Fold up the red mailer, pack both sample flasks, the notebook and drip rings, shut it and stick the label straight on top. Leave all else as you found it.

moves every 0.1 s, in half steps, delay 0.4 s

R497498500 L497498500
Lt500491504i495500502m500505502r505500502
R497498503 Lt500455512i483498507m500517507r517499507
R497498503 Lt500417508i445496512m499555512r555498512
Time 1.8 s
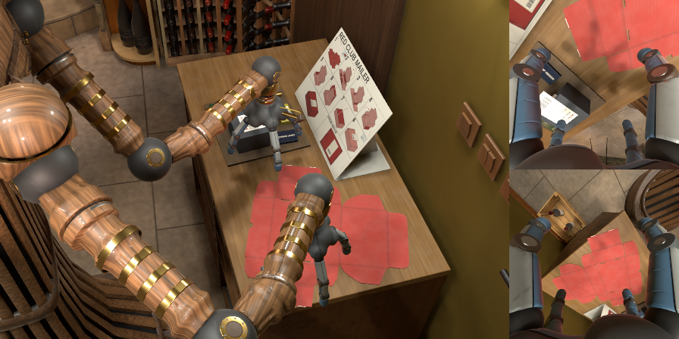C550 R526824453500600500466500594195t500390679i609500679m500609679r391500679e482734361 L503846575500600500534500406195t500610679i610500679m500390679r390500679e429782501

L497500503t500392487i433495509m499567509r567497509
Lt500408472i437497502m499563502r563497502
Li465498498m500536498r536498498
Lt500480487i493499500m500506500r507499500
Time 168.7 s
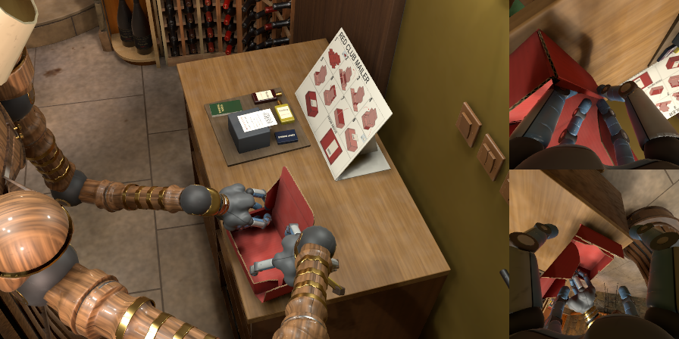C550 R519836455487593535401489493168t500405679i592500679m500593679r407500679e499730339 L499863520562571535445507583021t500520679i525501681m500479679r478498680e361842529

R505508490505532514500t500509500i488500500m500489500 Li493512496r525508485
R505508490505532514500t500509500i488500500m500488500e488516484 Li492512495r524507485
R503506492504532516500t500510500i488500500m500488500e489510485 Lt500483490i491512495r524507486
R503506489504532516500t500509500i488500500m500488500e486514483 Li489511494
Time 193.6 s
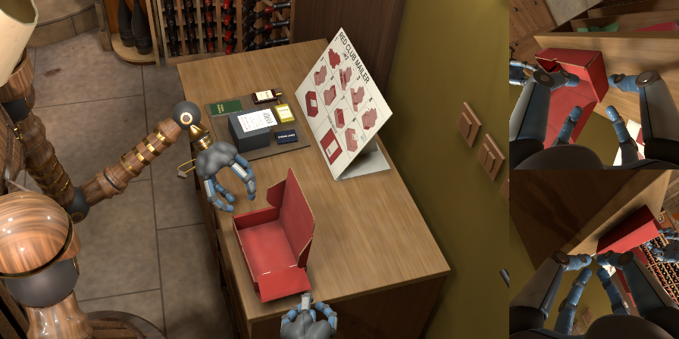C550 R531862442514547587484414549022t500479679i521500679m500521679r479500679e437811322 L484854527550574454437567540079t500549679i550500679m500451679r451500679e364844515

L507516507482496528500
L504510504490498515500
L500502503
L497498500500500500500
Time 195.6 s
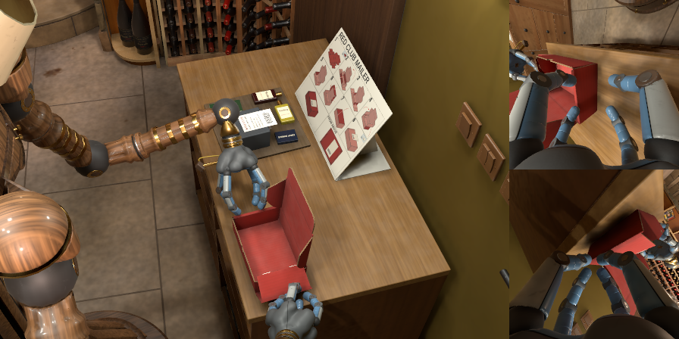C550 R524865451520547586487414550022t500479679i521500679m500521679r479500679e433813322 L488866529521573434417549528084t500549679i553495679m503446679r451500679e375835547

Li492511499m492509499
Lm492510498
Li492511499
L497514497i492511498m492510498
R495500510 Li492512498m492510498
R492506524503498500500 Li492512498m492510498
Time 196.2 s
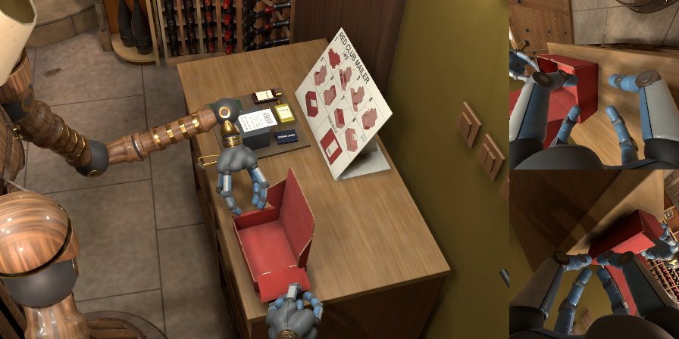C550 R524865451520547586487414550022t500479679i521500679m500521679r479500679e433813322 L488866529521572434417549528082t500549679i552497679m502448680r451500679e375835547

R488504534 Lm492510498
R487498536 Li492512498
R487492539i505498503 Li492513498
R489488535i505499502 Lm492510498
R491484528497502500500
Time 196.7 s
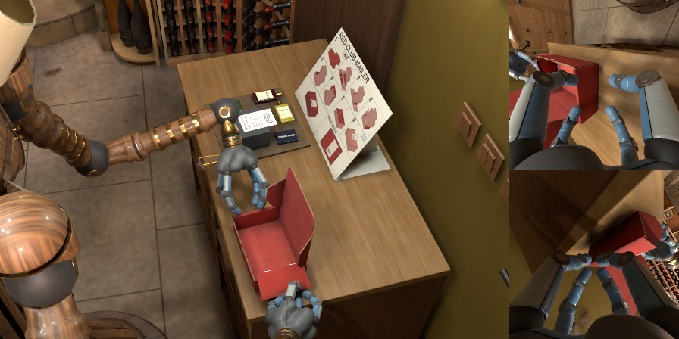C550 R523865453519546587487414549022t500479679i519500678m500521679r479500679e433814324 L488866528521572434418549528081t500549679i551498679m501449679r451500679e375835547

R492480524496504498500e520488495 Li491513499m491510498
R492482518496504498500i504502502m499498499
Lm492510498
hold
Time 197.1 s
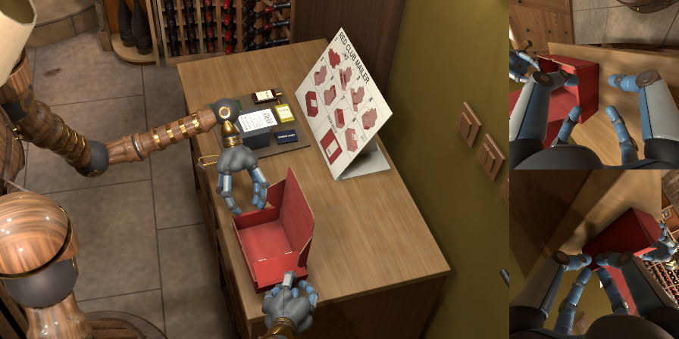C550 R521864460519546587487414549023t500479679i519499678m501522679r479500679e435815326 L488866528521572434418549528080t500549679i551499679m501449679r451500679e375835547

Li493512498
hold
hold
Ri503500501
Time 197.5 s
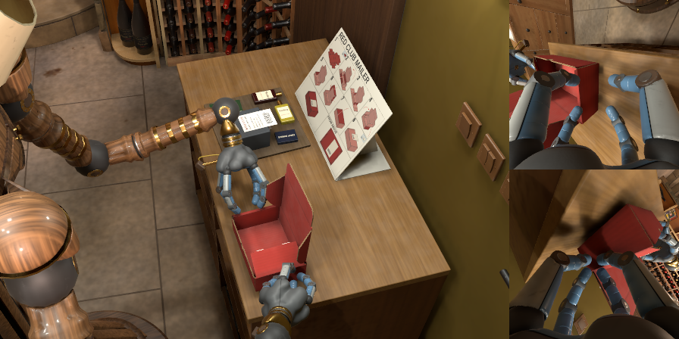C550 R520861463521548585487415551022t500479679i521500679m500521679r479500679e438813325 L488865529521572434418549528079t500549679i549500679m499451679r451500679e375835548

R497500503
Lm493508499
hold
Li494511499
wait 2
R500500497 L500518492m494507499
R502502493 L500518486
R502500496 L501518483i494510499
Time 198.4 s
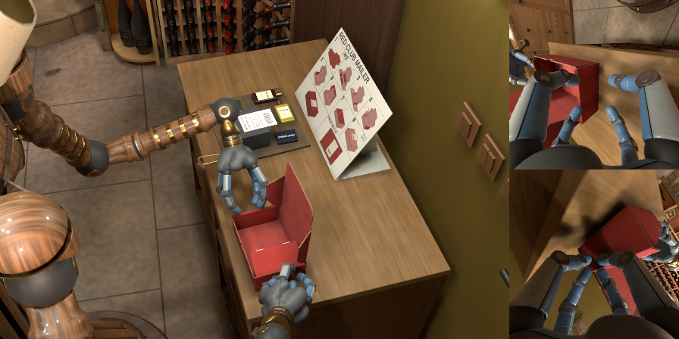C550 R520861463521548585488415551022t500479679i521500679m500521679r479500679e438814325 L488865529521572434418549527079t500549679i549500679m500451679r451500679e375835548

L502518482m494506499
Ri501501501
hold
Ri500502501 Li496508501m495504500
Li496507501m496503500
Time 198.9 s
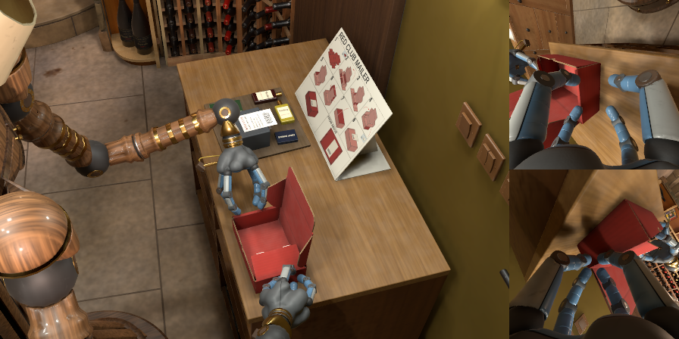C550 R520861462521548585487415551021t500479679i522499679m500521679r479500679e438813325 L489865528521572434418549527078t500549679i549501678m499451679r451500679e375835547

R500498503i500502500
R495488510496504498500 Lm496502500
R492478518490508495500i500503500 Li497506501
R488478525485510490500 Lm497502501
R488484528481512488500 Li497505501m497501501
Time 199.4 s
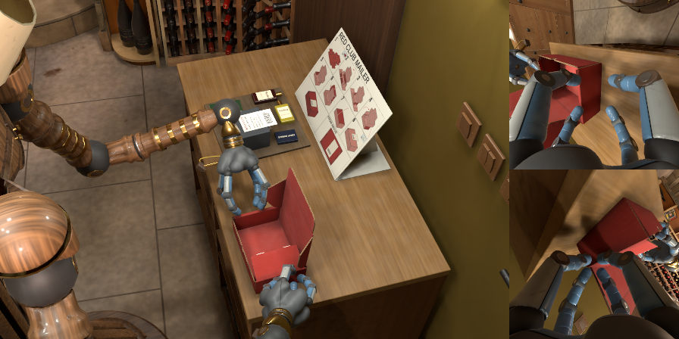C550 R520861462521548585487415551021t500479679i522499680m500521679r479500679e438813325 L489865527521572434417549528077t500549679i548502678m499453678r451500679e376835547

R489490527479514487500i504505502 Li498505501
R494498522475514485500 Lm498500501
R495502518472514485500i504500502 L499520487i498505501
R497502517472514485500i505498502r498503501 Li498505501m498500501
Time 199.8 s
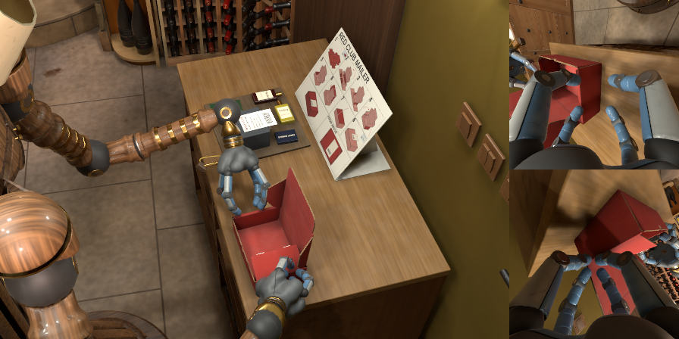C550 R519858465528554579486421559021t500479679i517497678m500520679r479500679e437815326 L489865527520572433417549528077t500549679i548502678m499452678r451500679e376835548

R495502515472514485500r497503501 Li498505501
R497504514472512485500i505497501 Lm498500501
R498506513471512486500i505497501r496503501e498530562 Li498505501
R498508513471512486500i504496501e499530564
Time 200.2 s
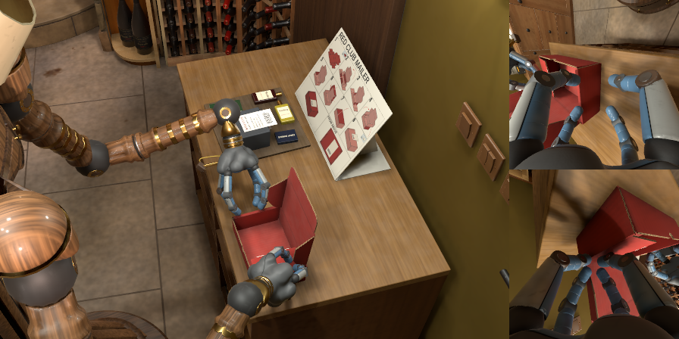C550 R518858469541564565485435574021t500479679i519503678m500520679r481498678e432824336 L489865527521572434417549528078t500549679i549501679m499451678r451500679e376835547

R497510511471510486500i504496502r496503502e503526562 Li499505501m498499502
R498510510471510486500r496503502
R501510507478508491500t500501499i505495503
Ri506494503 Lm498499502
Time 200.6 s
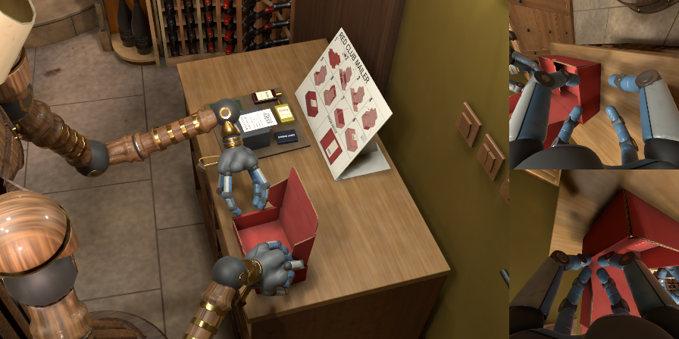C550 R518858471554571546486453587022t500479679i520502678m500520679r481499678e431831348 L489865527521572434417549528079t500549679i549500679m499451678r451500679e376835547

Ri506493503
Ri507493504
Lm498499501
R503512500490504495500i508492505 Li498506500
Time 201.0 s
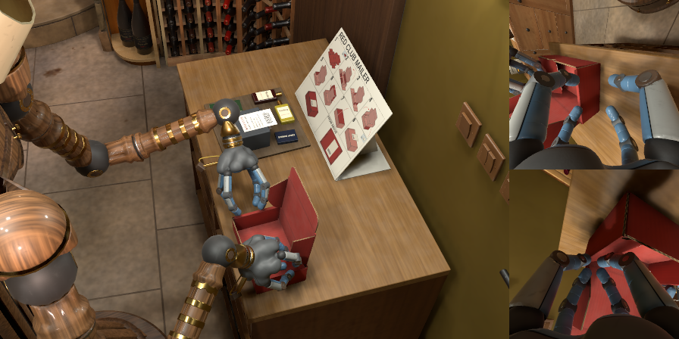C550 R517859472562573530488470595022t500479679i519503677m500520679r479501679e432835359 L489865528521572434417549527079t500549679i550500679m500451679r451500679e376835547

R503516500475508491500r497501502
R501520501466510490500t500501500i509491504
R504524502465508492500
R507528502462504492500i510490504e499514566
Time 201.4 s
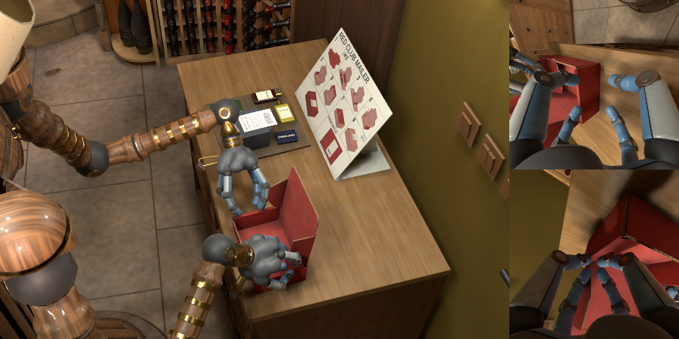C550 R517859472562573529489472595022t500479679i519502678m500520679r479501679e432835360 L489865527521572434417549527079t500549679i550500679m500450679r451500679e376835547

R507532502461502493500t500499501r500501499
R506530500473500498500t500498502i511488504r501501499 Li496507499m496500501
R506526497489500500500i512487505r502501499 Li496507499
Ri513486506 Li495508499
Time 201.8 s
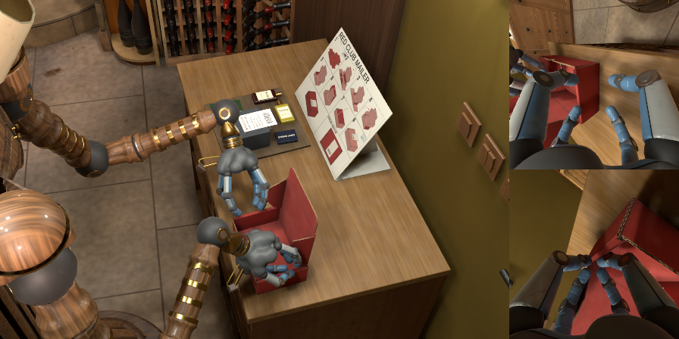C550 R518860472569572508493496600019t500481677i519503678m500520679r477500680e433838372 L489866527521572434417549527080t500549679i551499679m501450679r451500679e376835547

Ri514485506r502501499
Ri514484506r502501499 Lm496500502
R506522497t500500501i515483506r502501499 Li494508500
R504516499497498503500i516482506
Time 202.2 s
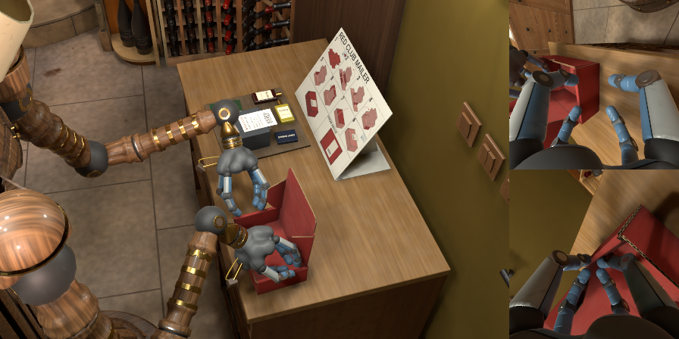C550 R518861472571570496493512599021t500479678i518504677m500520679r477500680e433839381 L489866527521572434418550527080t500549679i551499679m501450679r451500679e376835547

R503512500r502501500
R501508501496498501500i517482506 Li494509499
R500510500487496504500t500503500r501501500 Li493509499
R499512499474492508500t500504499i516483506 Lm495499501
R499514499467488509500t500505498i517483505
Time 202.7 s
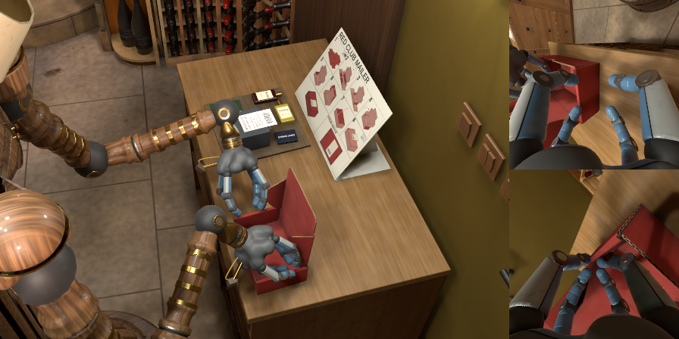C550 R518861473571570496493513599023t500478680i518503678m500520679r479500679e433839381 L489866527522572434418550527080t500549679i551499679m501450679r451500679e375835547

R500516497464488509500t500506497
R500514494474494508500t500508496r499501499 Li492509498
R502512493487498504500t500509496i519483506r499501500
Rt500510495i520482506 Lm494499501
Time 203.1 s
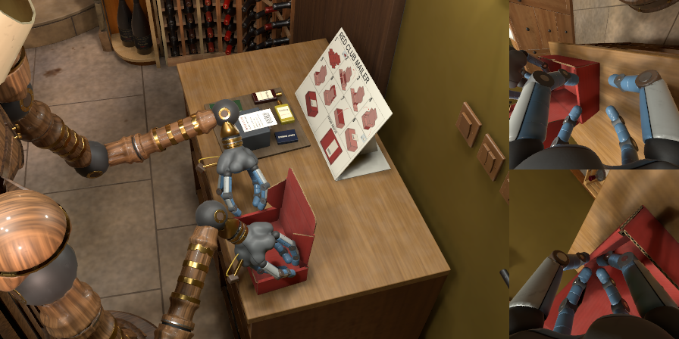C550 R517861474570571491489522597025t500475681i519501678m500520679r480500679e436839385 L489866527521572434418550527079t500549679i551499679m501450679r451500679e375835547

Rt500511495
Rt500512494i521482506r499501500 Li491510498
R502510493t500513494i521482507
R502510496i522482506
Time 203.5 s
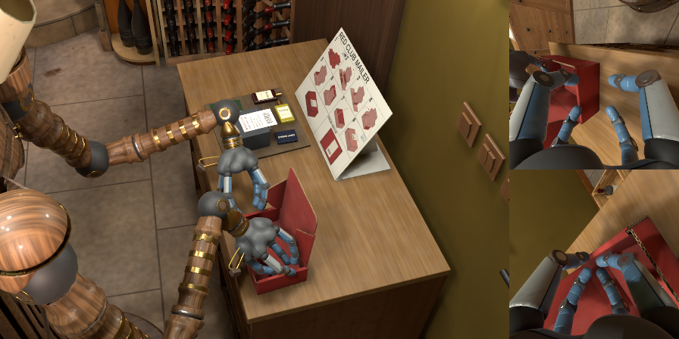C550 R517862474568571483483538591026t500474681i518501678m500520679r480500678e443837389 L489866527521572434417550527080t500549679i551499679m501450679r451500679e375835547

R499510499t500514494i522481507r499500501
R497512500t500511494i522482506 Li491510498
R499512501t500512494r499500501 Lm494500502
R497510503t500513493i522484506
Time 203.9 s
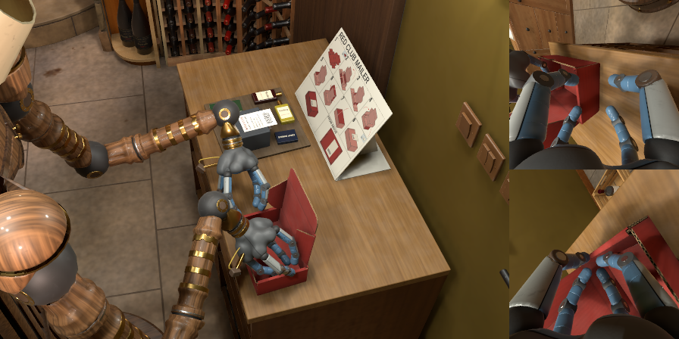C550 R517862474568571482483538591025t500475681i518501678m500520679r480500678e443837389 L489866527521572434417549527080t500549679i551499679m500450679r451500679e375835546

R497510503t500515492r499501500 Li491510498
Li490510498
Rt500517491i522487506
Rt500518491i522488507
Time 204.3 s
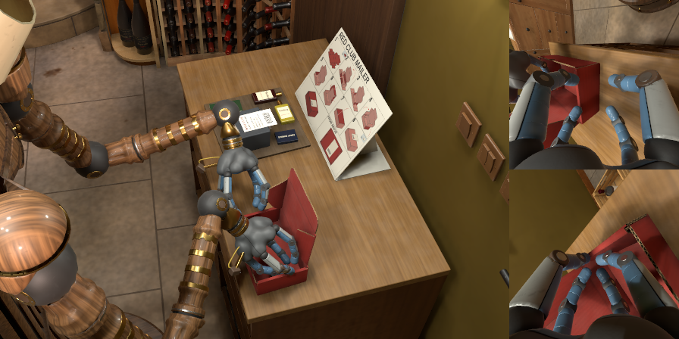C550 R517862475568571482483539591025t500476680i520498678m500520679r479500679e443837390 L489866527521572434417549527080t500549679i551500679m500450679r451500679e375835546

hold
R497506500t500519490i522489507r498502501
R494494503t500520489
R494484503503502500500t500516490i527490507m500505501r493502501 Lm494499501
R492480500510508502500t500509490i531491504m500510500r486502500
R496482490518516505500t500479504i530493500m500515500r479501500 L500516494508502503500i490510498m494500500
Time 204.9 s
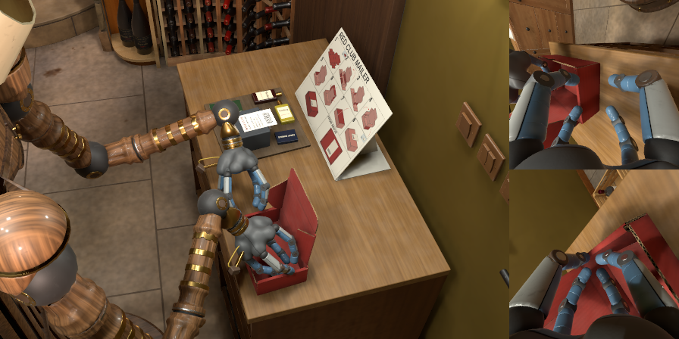C550 R517862475568571482484539591025t500475681i520497678m500520679r480499679e444836390 L489865527522572434418550527079t500549679i550500679m500451679r451500679e375835546

R498486486524522508500t500475508i524494498r479500500
R498490483525524509500t500481507i516495498r483500500
R498494483527524508500i508496498 Li490511498m493501500
R498494483527524508500t500497501i501498499r494500501
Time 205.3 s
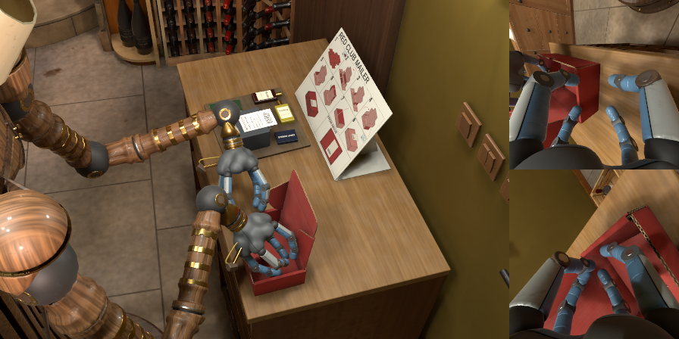C550 R515859476566573483487534593018t500488671i540493683m500526679r474501678e443837391 L489866526521572433417549527081t500549679i550499679m501449680r451500679e375835547

R496492484527524508500i496500500r498500501 Lm493502500
R496494484525524509500i492502500r501500501
R496500487522524509500i490503500r504500501 Lm493502499
R496508490521526511500i489504500r506500501
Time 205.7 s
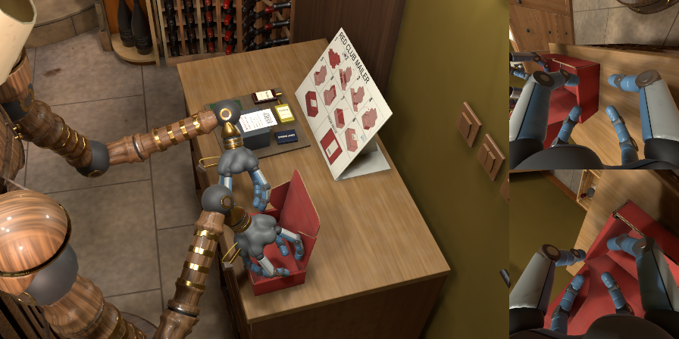C550 R514857473559580487503513599051t500465679i555490680m500536679r456501678e437839393 L489866526520572434417549528081t500549679i550499679m500449679r451500679e376835547

R496510493521526513500i490504500r507500500
R497512494521526513500i492505500r506500500 Lm494503500
R500518494519524512500i494505499 Li490511499
R503526494517520509500i496506499
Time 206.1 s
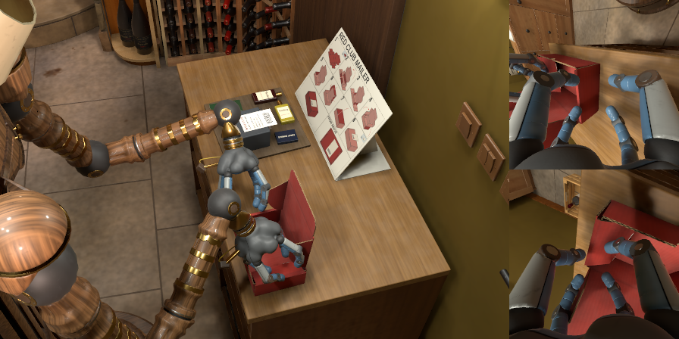C550 R513856471551586493522495597052t500464679i545493680m500536679r457500679e431841394 L489866526520572434417549528081t500549679i550500678m500449679r451500679e376835547

R508536500
R514546503501502501500 Lm494504500
R514540503 Li491512498
R510528505i501499500
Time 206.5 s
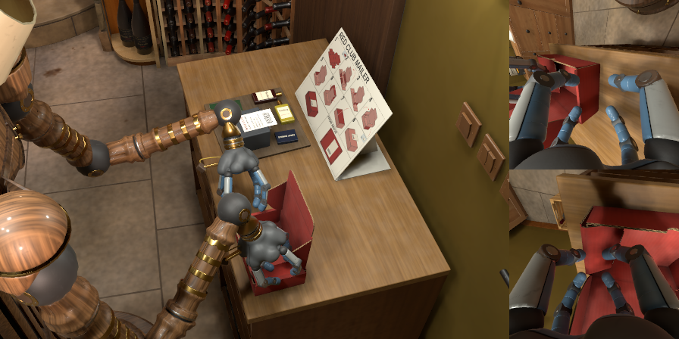C550 R513859469541591497542484590050t500466678i535499679m500536679r463500679e430841396 L489866526520572434417549528081t500549679i549500679m500449679r451500679e376835547

R504514502r502501499
Ri502498501 Lm494504499
Ri502497501
Ri502496501
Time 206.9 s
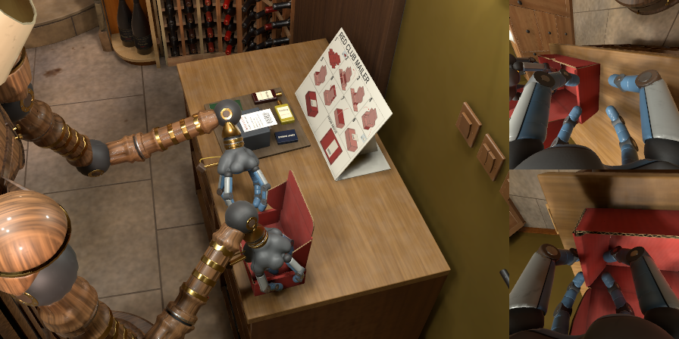C550 R515868470539592498544483588052t500464679i534503678m500536679r463499679e428842396 L489865526520572434417549528081t500549679i550500679m500449679r451500679e376835547

Ri497497500m500496500r501501500
R500500497i495498500
R500500494m500495500 Li492512498m494505499
R502500493i494499500m500495500
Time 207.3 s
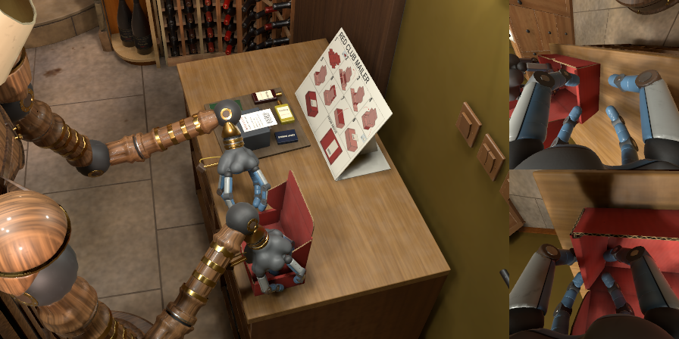C550 R516869470540592498544483588052t500464679i535502679m500536679r463499679e427842396 L489865526520572434417549528080t500549679i549500679m500449679r451500679e376835547

R502500493i493499499m500495500
R503498492i493499499m500495500
R503498492i492499499m500495500
R502498493i498498499m500495500 Li492511499
